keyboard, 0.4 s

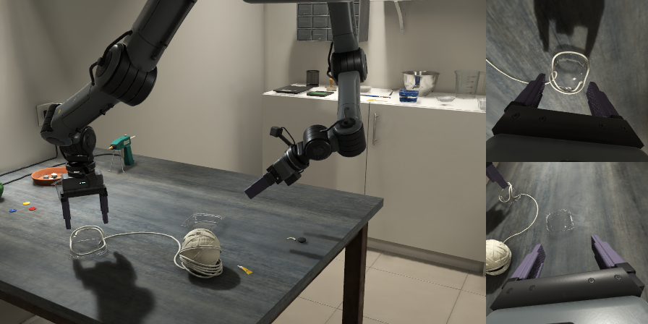R 32 463 1315, -70 64 30, 39 0 92, 88. L -401 512 1219, 0 100 0, -93 0 -36, 79. Base. Camera 592, 0 29 96, 100 2 0

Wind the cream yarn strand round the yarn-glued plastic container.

L> e45
